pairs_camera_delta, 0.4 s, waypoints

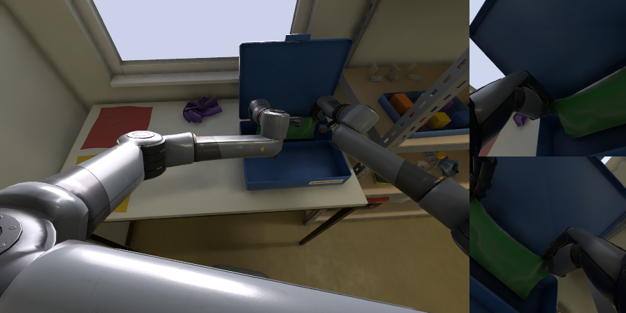R 308 -156 774, -4 23 97, -19 -96 22, 0, tips 16 39 124, 24 53 125, 6 50 125, -13 48 121. L 95 -147 773, -7 25 97, 20 95 -23, 0, tips 16 -38 125, 24 -54 125, 6 -52 127, -13 -48 121. Base. Head 10 56. Camera 1478, 0 -56 -83

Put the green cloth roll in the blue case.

R: position x=+1 y=+17 z=+3 thumb thumb_x=+4 thumb_y=+27 thumb_z=-12 index index_x=-1 index_y=-15 index_z=-7 middle middle_x=+0 middle_y=-9 middle_z=-5 ring ring_x=+0 ring_y=+0 ring_z=+0 | L: position x=+1 y=+18 z=+3 thumb thumb_x=+5 thumb_y=-31 thumb_z=-13 index index_x=-1 index_y=+16 index_z=-8 middle middle_x=+0 middle_y=+12 middle_z=-7 ring ring_x=-1 ring_y=-1 ring_z=+0 | base forward=+0 left=+0 turn_left=+0.0
